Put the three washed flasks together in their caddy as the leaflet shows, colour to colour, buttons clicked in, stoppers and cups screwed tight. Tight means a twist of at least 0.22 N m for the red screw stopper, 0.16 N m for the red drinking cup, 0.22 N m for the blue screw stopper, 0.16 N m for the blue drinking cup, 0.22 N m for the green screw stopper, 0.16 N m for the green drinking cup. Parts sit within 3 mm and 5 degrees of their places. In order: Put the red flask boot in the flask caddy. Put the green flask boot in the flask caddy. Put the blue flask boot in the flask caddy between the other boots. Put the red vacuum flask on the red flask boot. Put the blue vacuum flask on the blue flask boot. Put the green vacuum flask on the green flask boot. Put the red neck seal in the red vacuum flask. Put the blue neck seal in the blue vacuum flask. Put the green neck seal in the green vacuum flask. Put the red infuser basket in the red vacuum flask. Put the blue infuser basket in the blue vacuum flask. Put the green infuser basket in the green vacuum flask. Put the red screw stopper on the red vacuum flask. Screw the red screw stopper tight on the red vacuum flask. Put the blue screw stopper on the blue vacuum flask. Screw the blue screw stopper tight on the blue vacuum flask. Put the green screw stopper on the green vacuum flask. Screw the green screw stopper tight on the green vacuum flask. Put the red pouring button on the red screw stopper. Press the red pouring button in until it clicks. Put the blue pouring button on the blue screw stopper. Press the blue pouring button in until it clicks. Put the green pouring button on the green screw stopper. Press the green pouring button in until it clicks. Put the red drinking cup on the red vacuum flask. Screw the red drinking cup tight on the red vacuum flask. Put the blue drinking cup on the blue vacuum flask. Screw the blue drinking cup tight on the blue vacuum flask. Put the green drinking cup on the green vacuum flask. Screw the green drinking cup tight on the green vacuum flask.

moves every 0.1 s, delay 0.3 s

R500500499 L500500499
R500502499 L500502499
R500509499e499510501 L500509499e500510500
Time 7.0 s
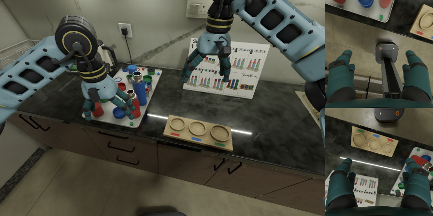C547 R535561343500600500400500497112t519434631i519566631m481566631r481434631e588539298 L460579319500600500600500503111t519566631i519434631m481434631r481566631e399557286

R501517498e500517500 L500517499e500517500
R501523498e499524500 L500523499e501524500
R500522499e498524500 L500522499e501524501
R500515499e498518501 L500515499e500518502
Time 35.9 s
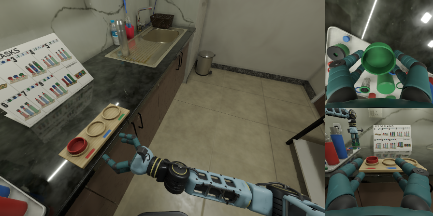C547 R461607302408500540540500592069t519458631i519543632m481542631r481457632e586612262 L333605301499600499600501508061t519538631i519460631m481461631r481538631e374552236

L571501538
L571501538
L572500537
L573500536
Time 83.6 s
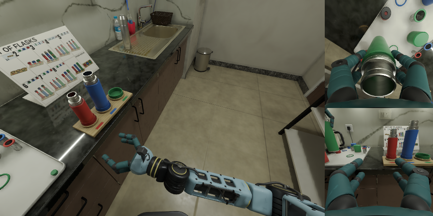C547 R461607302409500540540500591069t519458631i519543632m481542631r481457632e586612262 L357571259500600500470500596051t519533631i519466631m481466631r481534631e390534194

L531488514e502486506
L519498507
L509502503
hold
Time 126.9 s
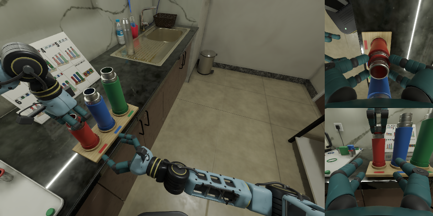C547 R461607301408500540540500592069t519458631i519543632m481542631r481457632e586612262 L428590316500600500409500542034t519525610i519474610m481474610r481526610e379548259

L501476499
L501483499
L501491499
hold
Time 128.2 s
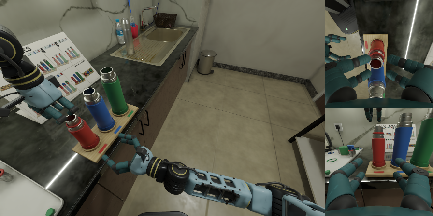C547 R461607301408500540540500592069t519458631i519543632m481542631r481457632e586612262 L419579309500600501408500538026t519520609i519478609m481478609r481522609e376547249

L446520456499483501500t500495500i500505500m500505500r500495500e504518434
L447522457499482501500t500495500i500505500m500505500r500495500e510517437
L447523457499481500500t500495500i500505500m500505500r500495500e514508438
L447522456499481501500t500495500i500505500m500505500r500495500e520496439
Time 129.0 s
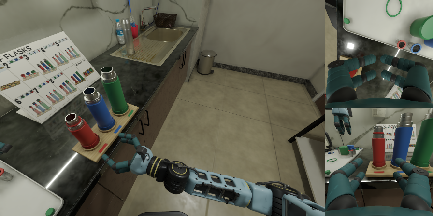C547 R461607302408500540540500592069t519458631i519543632m481542631r481457632e586612262 L381593279501600501400501498002t519508609i519490609m481490609r481510609e381554204

L446523456499481502500t500498498i500503498m500502498r500498498e516502478
L447524456497481502500t500496498i500505497m500504497r500496497e511503486
L447525456494481503500t500496497
L448525456488482504500
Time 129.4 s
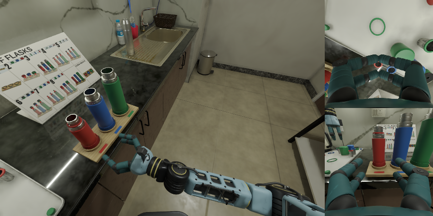C547 R461608302408500540540500592069t519458631i519543632m481542631r481457632e586612262 L363601265501600501402501478000t519506610i519493610m481493610r481506610e388555192

L448526458482484505500t500497498
L448525460479485505500e481493526
L448525462479487504500e480496531
L452524465484490503500e482499530
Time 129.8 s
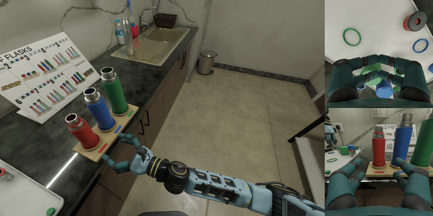C547 R461607302408500540540500592069t519458631i519543632m481542631r481457632e586612262 L344610249500600492410496457000t519505609i519493609m481494609r481506609e388553193

L458522470489493503500e485502526
L470520478494496503500
L481517485
L491511492
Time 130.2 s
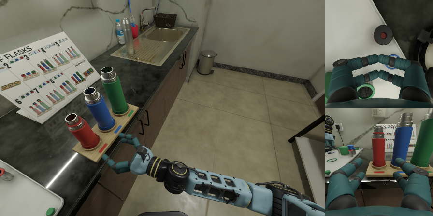C547 R461607302408500540540500592069t519458631i519543632m481542631r481457632e586611262 L325620234501595469418483445000t519505609i519493609m481494609r481506609e381552203

L496504497
hold
hold
hold
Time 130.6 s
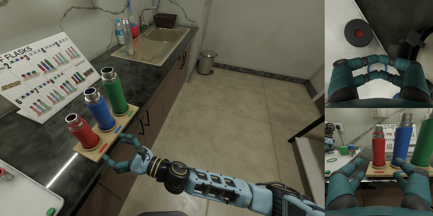C547 R461607302408500540540500592069t519458631i519543632m481542631r481457632e586612262 L319625231500594466419480444000t519505609i519493609m481494609r481506609e380553206

L501505499
L501509499499499500500
L501511500
L502509501
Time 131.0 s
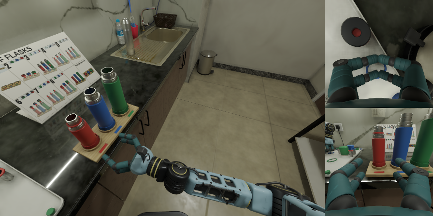C547 R461607302408500540540500592069t519458631i519543632m481542631r481457632e586612262 L319625231500594466419480445000t519505609i519493609m481494609r481506609e380553206

L507505502
L512502504
L517500507
L520500508
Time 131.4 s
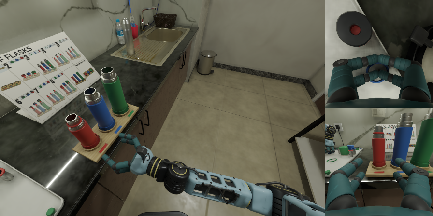C547 R461607302408500540540500592069t519458631i519543632m481542631r481457632e586612262 L320628231500594465420479444000t519505609i519493609m481494608r481506609e379554207

L519500508e504501493
L516500506
L509497503
L503494500r500495497
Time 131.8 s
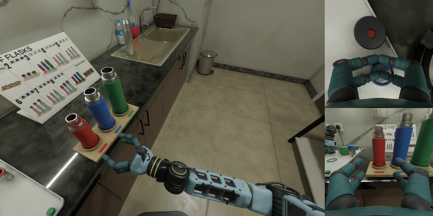C547 R461607302408500540540500592069t519458631i519543632m481542631r481457632e586612262 L326628234499594466420479444000t519505609i519493609m481496607r481507609e381553204

L500490499
L500486499502500500500
L501486499510500500500
L501487498519500500500
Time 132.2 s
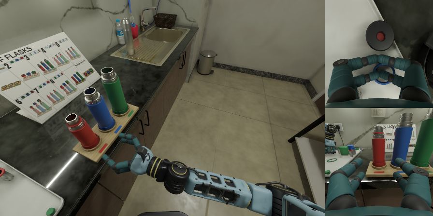C547 R461607302408500540540500592069t519458631i519543632m481542631r481457632e586612262 L327627234500594466420479444000t519505609i519493609m481495608r481507609e381553203

L501488496525500500500e519511469
L501489496526500500500
L501492497519500500500
hold
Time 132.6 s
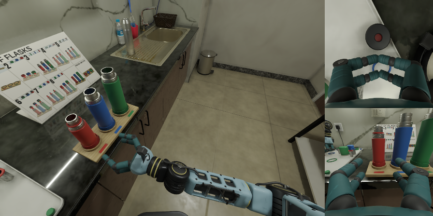C547 R461607302408500540540500592069t519458631i519543632m481542631r481457632e586612262 L327622234500599484420490441000t519505609i519493609m481495608r481507609e386553196

hold
hold
hold
L500496502500506500500i500504497r500496497
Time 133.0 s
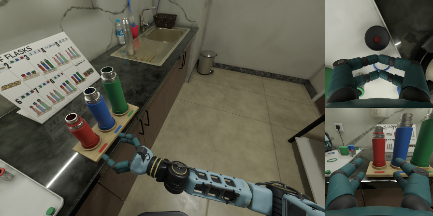C547 R461607302408500540540500592069t519458631i519543632m481542631r481457632e586611263 L327620234500600500420500440000t519505609i519493609m481495608r481507609e390556190

L500493504500513500500t500503500i500499499m500497501r500502499
L498493507500521500500t500511502i500488502m500486504r500512502
L497496508500526500500t500519502i500483502m500482503r500519502
L494502508500528500500i500482502m500481503r500518502e494503509
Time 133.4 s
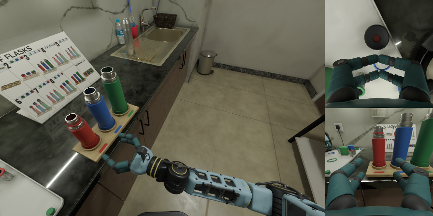C547 R461607302408500540540500592069t519458631i519543632m481542631r481457632e586611263 L327619235500600500416500446000t519505609i519493609m481494608r481507609e389556191

L493508507500527500500t500513501e492505511
L493514504500520500500e492506511
L495517502500512500500i500497500
L498512501
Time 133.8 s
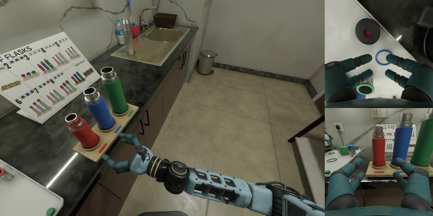C547 R461607302408500540540500592069t519458631i519543632m481542631r481457632e586612262 L325620238500600500403500476031t519524611i519476611m481476611r481525611e387556194

hold
hold
L501499499
hold
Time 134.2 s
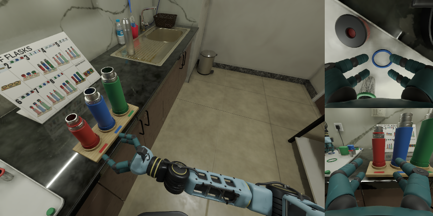C547 R461607302408500540540500592069t519458631i519543632m481542631r481457632e586612262 L323625239501600500401501487037t519527612i519473611m481473612r481527611e386557196

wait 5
L497499499
L494500498
L494506498
L497512499
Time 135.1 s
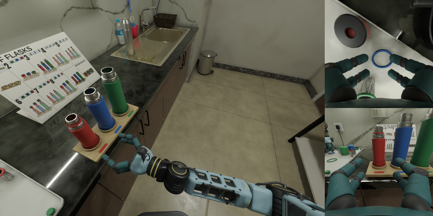C547 R461607302408500540540500592069t519458631i519543632m481542631r481457632e586612262 L323625238501600500401501486038t519527612i519473611m481473612r481527611e385557196

L500513500500500501500
L501510500
L501506499
hold
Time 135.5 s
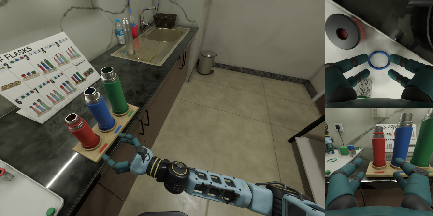C547 R461607302408500540540500592069t519458631i519543632m481542631r481457632e586612262 L321627238501600500401501486038t519527612i519473611m481473612r481527611e384558198

hold
hold
L501502499t500498498i500503498m500503498r500497498
L501503499
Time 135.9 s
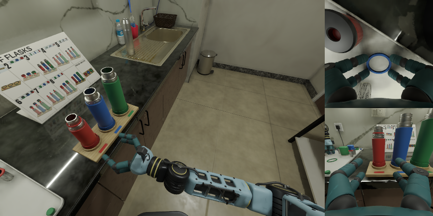C547 R461607302408500540540500592069t519458631i519543632m481542631r481457632e586612262 L321629238500600500401500486037t519527611i519473611m481473611r481527611e384558198

Lt500497498
L501503499t500496499i500504499m500504499r500497499
Lt500496500i500501500m500500499r500501500
Lt500500499i500501500m500501500r500499500
Lt500499499i500503499m500503499r500496499
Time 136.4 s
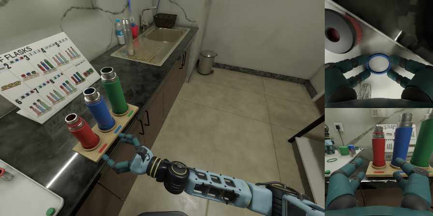C547 R461607302408500540540500592069t519458631i519543632m481542631r481457632e586612262 L321630238500600500401500486031t519524609i519476609m481476609r481524609e384558198

Lt500498499i500505498m500505498r500495498
L500498499t500497499r500495498
L500494499
L501490499
L502487500e500500499
L502485500
L501486500
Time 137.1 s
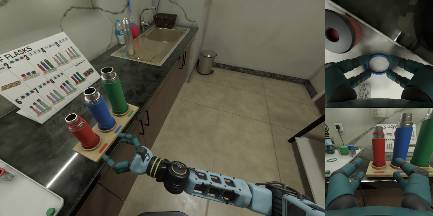C547 R461607302408500540540500592069t519458631i519543632m481542631r481457632e586612262 L321628238500600500401500486029t519523609i519477609m481477609r481523609e385558197

hold
L501496499
hold
hold
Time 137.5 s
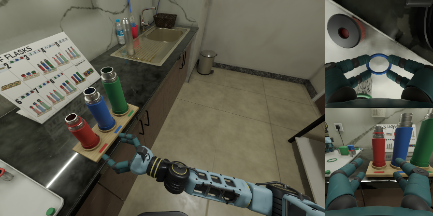C547 R461607302408500540540500592069t519458631i519543632m481542631r481457632e586612262 L321624238500600500401500486029t519523609i519477609m481477609r481523609e385557197

hold
L503489501
L507479503
L519468509
L532463516e509494487
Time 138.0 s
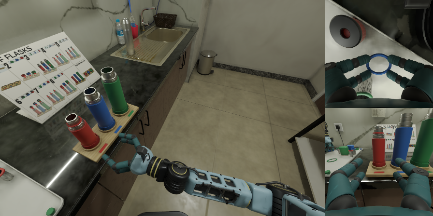C547 R461607302408500540540500592069t519458631i519543632m481542631r481457632e586612262 L322622238500600500401500486029t519523609i519477609m481477609r481523609e385557197

L544463526499502500500e509494487
L552466534500503499500e506494491
L556471541500504499500e501496498
L556474546500504498500e495498506
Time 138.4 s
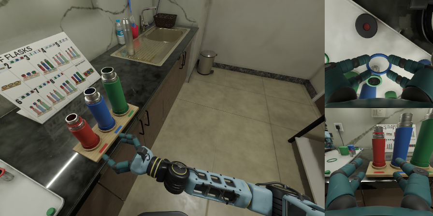C547 R461607302408500540540500592069t519458631i519543632m481542631r481457632e586612262 L333610245499600500401499487029t519523609i519477609m481477609r481523609e388554192

L555477549500504498500e489499514
L554478550500505498500e485499521
L554478550500505499500
L555477550500505499500
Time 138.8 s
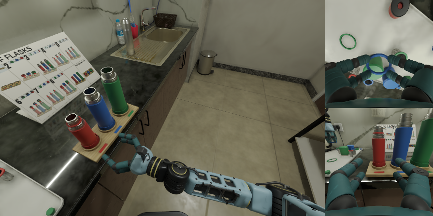C547 R461607302408500540540500592069t519458631i519543632m481542631r481457632e586612262 L350601259499600499400499491029t519523609i519477609m481477609r481523609e387553193

L556477549501505499500
L557477548501505499500
L557477548501505498500e481501551
L556477548500506498500
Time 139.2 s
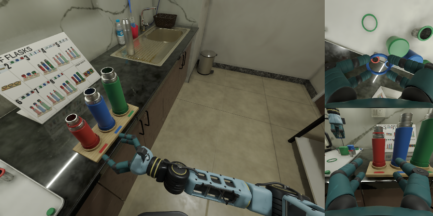C547 R461608302409500540540500591069t519458631i519543632m481542631r481457632e586612262 L369593277499600499400499497029t519523609i519477609m481477609r481523609e381552203

L556477549500506499500
L556477549500505499500
L556476548501505499500
L556474547501505499500
